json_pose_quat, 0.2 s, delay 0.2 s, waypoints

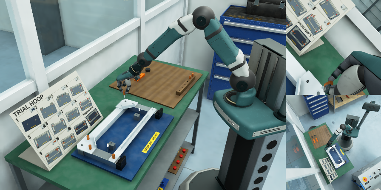R 541 -344 947, -1 0 -100, 80 -60 0, 2, tips 15 33 124, 16 56 125, 7 45 63. Base. Camera 817 875 1746, -25 -80 -55, -95 30 1
{"arm": {"position": [0.541, -0.344, 0.947], "rotation": [0.001, 0.893, 0.450, -0.004], "gripper": 0.002, "thumb": [0.015, 0.033, 0.124], "index": [0.016, 0.056, 0.125], "middle": [0.007, 0.045, 0.063]}, "base": [0.000, 0.000, 0.000]}

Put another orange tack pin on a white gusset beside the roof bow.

{"arm": {"position": [0.565, -0.320, 0.920], "rotation": [-0.002, 0.883, 0.469, 0.000], "gripper": 0.000, "thumb": [0.016, 0.046, 0.120], "index": [0.018, 0.043, 0.120]}}
